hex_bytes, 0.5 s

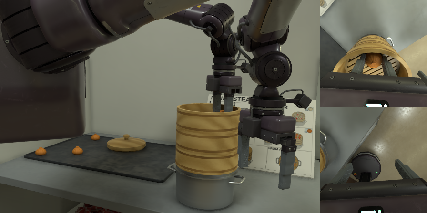R 212 218 572, 0 100 0, 38 0 -93, 110. L 184 155 845, 0 100 0, 42 0 -91, 41. Base. Camera 400, 0 15 99, 100 -1 0

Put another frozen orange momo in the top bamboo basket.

8008008008008008000007F980285B8008008007D6800800800
